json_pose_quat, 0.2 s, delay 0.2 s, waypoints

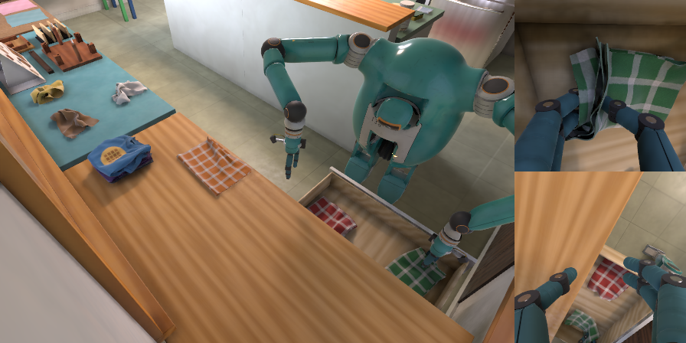R 457 -208 909, 16 13 -98, -89 -40 -20, 60, tips 0 -39 146, 12 38 147, -12 38 147. L 358 345 706, 20 -3 -98, 97 -17 20, 0, tips 0 6 143, 12 -10 145, -12 -11 146. Base. Camera 1128 205 1761, -51 -44 -74, -65 76 0
{"right": {"position": [0.457, -0.208, 0.909], "rotation": [0.097, -0.837, 0.537, -0.035], "gripper": 0.060, "thumb": [0.000, -0.039, 0.146], "index": [0.012, 0.038, 0.147], "middle": [-0.012, 0.038, 0.147]}, "left": {"position": [0.358, 0.345, 0.706], "rotation": [0.076, 0.762, 0.640, 0.064], "gripper": 0.000, "thumb": [0.000, 0.006, 0.143], "index": [0.012, -0.010, 0.145], "middle": [-0.012, -0.011, 0.146]}, "base": [0.000, 0.000, 0.000]}

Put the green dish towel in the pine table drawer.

{"right": {"position": [0.457, -0.207, 0.910], "rotation": [0.095, -0.837, 0.538, -0.034]}, "left": {"position": [0.363, 0.347, 0.698], "rotation": [0.108, 0.755, 0.640, 0.090], "thumb": [0.000, -0.017, 0.129], "index": [0.012, 0.010, 0.136], "middle": [-0.012, 0.011, 0.135]}, "base": [0.000, 0.000, 0.001]}
